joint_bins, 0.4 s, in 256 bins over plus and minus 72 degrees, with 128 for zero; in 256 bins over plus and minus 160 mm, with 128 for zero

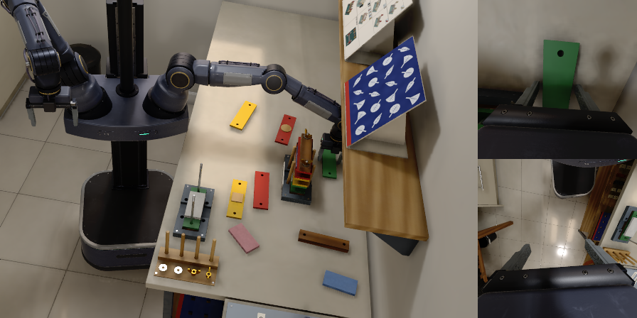R joints -9 6 6 96 -20 84 18, 391 -211 382, 0 0 -100, 0 100 0, 110. L joints 76 66 15 26 -21 70 -83, 240 806 16, 0 0 -100, 24 97 0, 72. Torso joints 568. Base. Camera 1623 23 1535, -66 19 -72, 15 98 13

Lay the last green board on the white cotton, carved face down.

128 128 128 128 128 128 128 255 128 128 128 128 128 128 128 93 128 128 128 128
